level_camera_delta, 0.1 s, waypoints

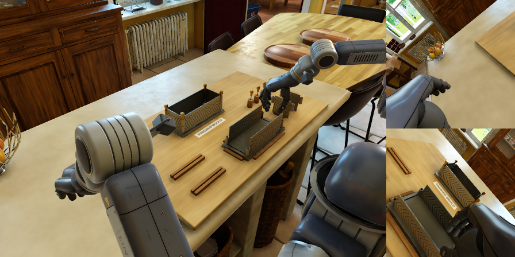R 274 531 830, 2 100 0, -92 2 40, 26, tips 15 26 124, 21 67 125, 4 67 125, -13 68 121, -28 70 109. L -164 408 325, 0 100 0, 75 0 -66, 96, tips 15 12 123, 21 -106 124, 4 -106 125, -13 -107 122, -28 -104 102. Base. Camera 677, -1 60 80, 100 1 0

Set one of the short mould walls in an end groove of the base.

R520500530500466500501t500500500i500500500m500500500r500499500l500500500 L500500499500500500500 B500500500
